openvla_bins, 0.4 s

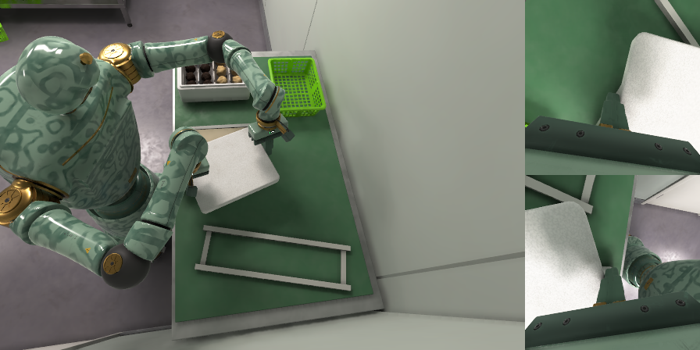R -229 30 839, -26 48 84, -85 29 -43, 0. L 18 -78 906, 1 60 80, -89 37 -26, 0. Base. Camera 921, 9 -41 -91

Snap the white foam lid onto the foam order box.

103 66 154 124 148 173 0 120 111 136 124 149 172 0 128 128 128
